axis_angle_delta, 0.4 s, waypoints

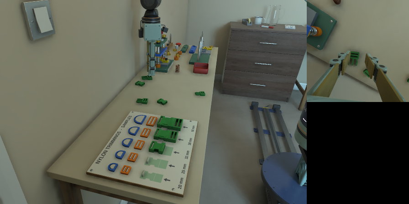R 937 61 60, 0 1 -100, -42 91 1, 51. Camera 605 1148 484, 24 -84 -48, -96 -28 1

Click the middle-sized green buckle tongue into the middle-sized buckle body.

position: 0.4 -1.4 -0.5; rotation: -0.81 -0.18 0.56 0.8
